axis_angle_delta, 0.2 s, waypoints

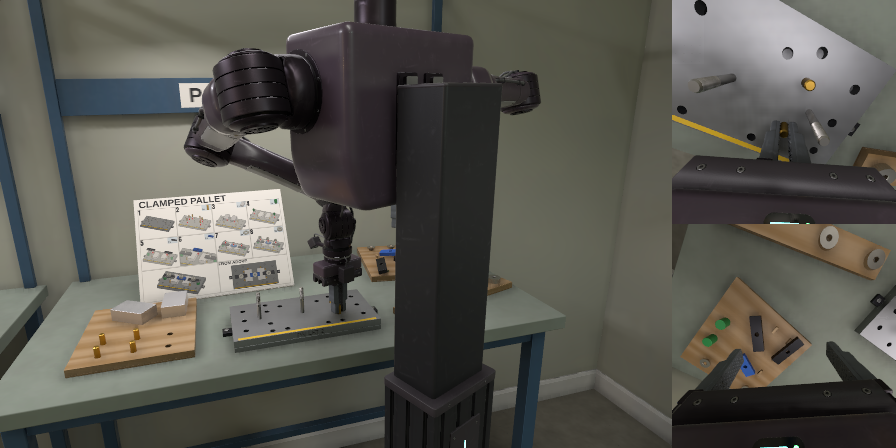R 333 -384 189, 0 0 -100, -28 96 0, 110. L 244 -61 45, 0 0 -100, -4 -100 0, 11. Base. Camera -537 547 525, 76 -59 -27, -62 -79 -2

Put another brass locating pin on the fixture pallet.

right position: 0.0 0.0 0.0
left position: 0.0 0.1 -0.2; rotation: -0.92 -0.31 -0.25 0.1; gripper: 0.0
base: 0.0 0.0 0.0
